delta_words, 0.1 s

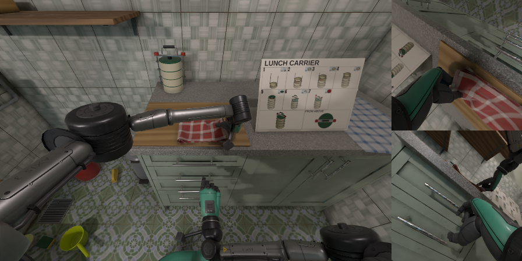R 36 603 275, 0 63 77, 0 -77 63, 31, tips 15 15 125, 15 78 125, 6 43 74, -10 40 66, -21 39 60. L 101 407 455, -52 55 65, -80 -58 -15, 0, tips 15 -41 126, 22 -53 126, 6 -44 64, -10 -43 57, -22 -41 51. Base. Head 0 40. Camera 1363, 0 69 72, 100 0 0

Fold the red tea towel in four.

R right 0t500501500i500500500m500500500r500500500l500500500 L right 0 open 4t500509498i494490499m500501508r500502507l501501506 B500500500 E500500
